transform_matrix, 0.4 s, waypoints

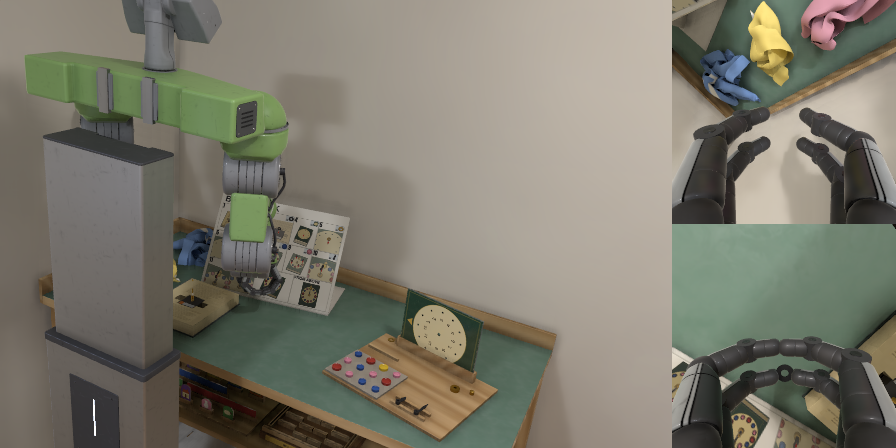R 421 -20 890, -14 -16 -98, -72 69 -1, 0, tips 18 -9 128, 18 3 127, -18 15 131, -18 -14 131. L 422 499 1106, 30 7 -95, -78 59 -20, 30, tips 18 23 147, 18 -23 147, -18 -23 147, -18 23 147. Base. Camera -1028 -926 1816, 84 40 -37, 46 -88 9
right matrix: -0.679 -0.722 -0.137 0.421 -0.704 0.692 -0.159 -0.020 0.209 -0.012 -0.978 0.890; gripper: 0.000; thumb: 0.018 -0.009 0.128; index: 0.018 0.003 0.127; middle: -0.018 0.015 0.131; ring: -0.018 -0.014 0.131
left matrix: -0.545 -0.784 0.297 0.422 -0.805 0.588 0.073 0.499 -0.232 -0.199 -0.952 1.106; gripper: 0.030; thumb: 0.018 0.023 0.147; index: 0.018 -0.023 0.147; middle: -0.018 -0.023 0.147; ring: -0.018 0.023 0.147
base: 0.000 0.000 0.000

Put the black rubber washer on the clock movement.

right matrix: -0.680 -0.720 -0.140 0.359 -0.705 0.694 -0.148 0.135 0.204 -0.002 -0.979 0.893; thumb: 0.018 -0.008 0.126; index: 0.018 -0.001 0.125; middle: -0.018 0.002 0.124; ring: -0.018 -0.001 0.123
left matrix: -0.546 -0.784 0.297 0.422 -0.805 0.588 0.073 0.499 -0.232 -0.199 -0.952 1.106
